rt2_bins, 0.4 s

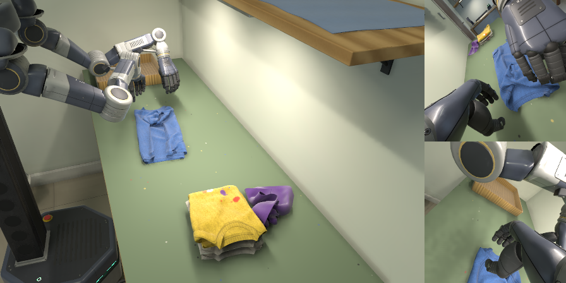R 433 191 878, 0 0 -100, 16 99 0, 42, tips 15 18 124, 21 75 125, 4 75 125, -12 76 122, -27 77 110. L 587 233 877, 0 0 -100, -16 99 0, 40, tips 15 -19 124, 21 -74 125, 4 -74 126, -13 -75 122, -28 -76 109. Base. Camera 370 -1225 1563, 24 79 -56, 96 -28 1

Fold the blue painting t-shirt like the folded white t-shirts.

0 129 130 124 127 126 130 142 128 128 128 128 128 128 128 128 128 128 128 128 128 128 128 126 126 123 128 128 126 146 128 128 128 128 127 128 128 127 128 128 127 128 128 127 128 128 128 128
